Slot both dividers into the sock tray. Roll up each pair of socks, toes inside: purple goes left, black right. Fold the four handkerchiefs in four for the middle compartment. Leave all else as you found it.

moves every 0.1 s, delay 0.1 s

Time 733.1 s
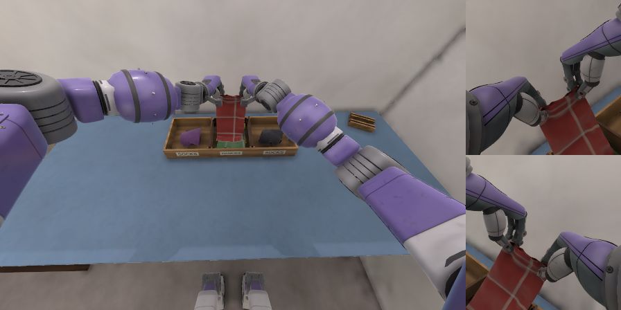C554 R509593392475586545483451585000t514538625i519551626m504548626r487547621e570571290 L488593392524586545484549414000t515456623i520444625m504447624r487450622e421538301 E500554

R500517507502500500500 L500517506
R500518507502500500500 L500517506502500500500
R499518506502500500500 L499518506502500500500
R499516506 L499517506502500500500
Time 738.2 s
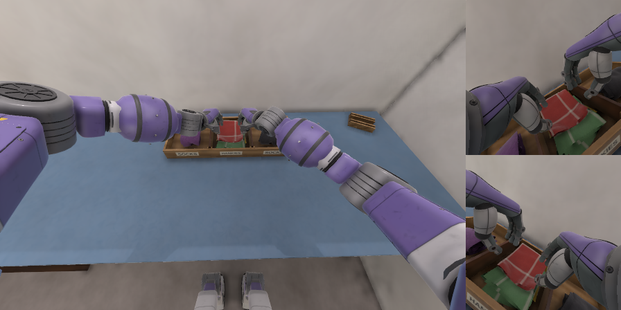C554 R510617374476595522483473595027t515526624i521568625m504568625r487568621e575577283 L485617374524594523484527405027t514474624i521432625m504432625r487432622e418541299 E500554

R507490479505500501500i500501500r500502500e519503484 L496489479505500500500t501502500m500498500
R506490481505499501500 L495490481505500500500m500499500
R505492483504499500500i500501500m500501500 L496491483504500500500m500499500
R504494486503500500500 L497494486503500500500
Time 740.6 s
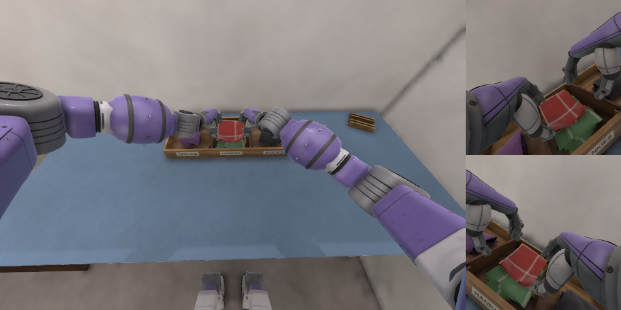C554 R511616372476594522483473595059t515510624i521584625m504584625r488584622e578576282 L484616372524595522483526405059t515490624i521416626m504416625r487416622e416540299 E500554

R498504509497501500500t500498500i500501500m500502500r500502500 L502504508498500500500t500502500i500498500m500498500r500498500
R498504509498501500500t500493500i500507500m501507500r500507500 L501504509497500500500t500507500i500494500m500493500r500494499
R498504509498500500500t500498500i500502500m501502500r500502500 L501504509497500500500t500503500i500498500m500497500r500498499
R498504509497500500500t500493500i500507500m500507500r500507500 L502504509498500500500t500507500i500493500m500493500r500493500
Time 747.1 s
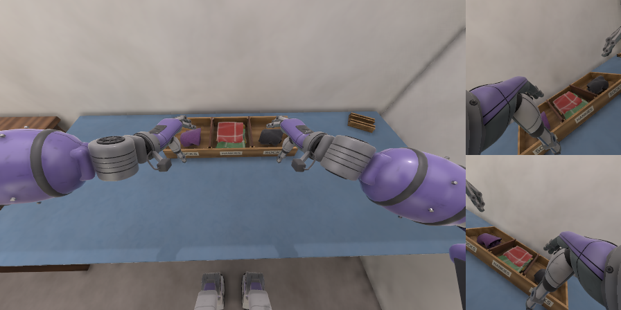C554 R535592329475591535483461590096t515488623i521606624m504606625r487607622e616559250 L462592329524591535484539409096t515512623i521399626m504394625r488393622e380537261 E500554

R511495484502500500500 L490495484501500500500
R508497489 L494497489501500500500
R504499495 L497499495
hold
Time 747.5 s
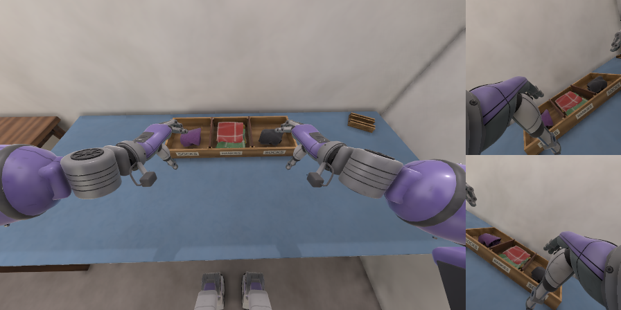C554 R539590324475590537483459590096t515488623i521606624m504606625r487607622e619553245 L459590324524590536484541410096t515512623i521399626m504394625r488393622e377536254 E500554

hold
hold
hold
hold
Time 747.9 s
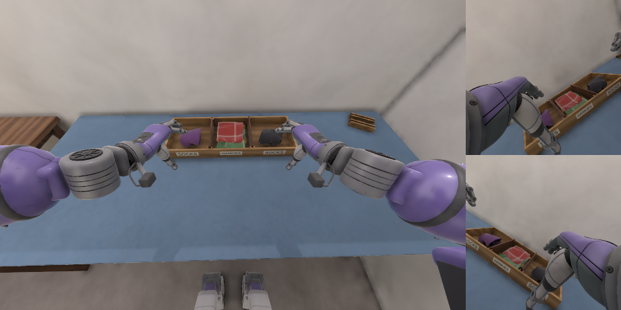C554 R539591324475590536483459590096t515488623i521606624m504606625r487607622e619553245 L459590324524590536484540410096t515512623i521399626m504394625r488393622e377536254 E500554

hold
hold
hold
hold
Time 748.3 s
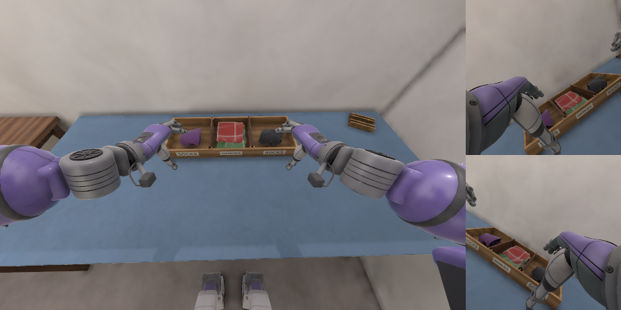C554 R539591324475590536483459590096t515488623i521606624m504606625r487607622e619553245 L459590324524590536484540410096t515512623i521399626m504394625r488393622e377536254 E500554

hold
hold
hold
hold
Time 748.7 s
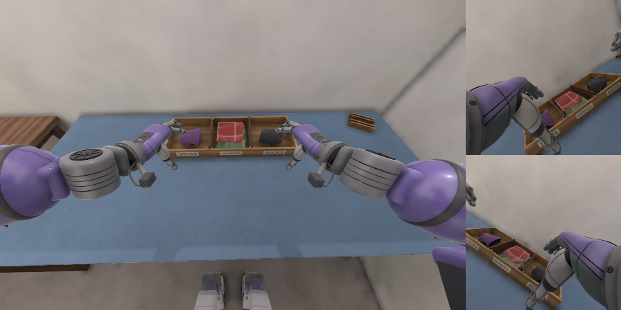C554 R539591324475590536483459590096t515488623i521606624m504606625r487607622e619553245 L459590324524590536484540410096t515512623i521399626m504394625r488393622e377536254 E500554

done
